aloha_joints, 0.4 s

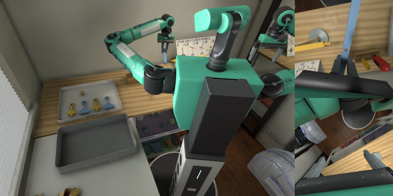R joints 131 71 -75 137 -39 113 -101, 260 -298 468, 0 -1 -100, 0 100 -1, 110. L joints 96 44 -79 105 98 -104 66, 557 205 334, -1 1 -100, -6 100 1, 17. Torso joints 640. Base. Camera -594 240 890, 75 5 -66, 9 -100 2
[1.671, 0.764, -1.373, 1.829, 1.711, -1.818, 1.151, 0.15, 2.285, 1.243, -1.314, 2.391, -0.676, 1.972, -1.769, 1.00, 0.640, 0.000, 0.000, 0.000]

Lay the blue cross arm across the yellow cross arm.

[1.680, 0.492, -1.412, 1.631, 1.675, -1.777, 1.434, 0.00, 2.284, 1.245, -1.314, 2.393, -0.676, 1.970, -1.769, 1.00, 0.641, 0.000, 0.000, 0.000]
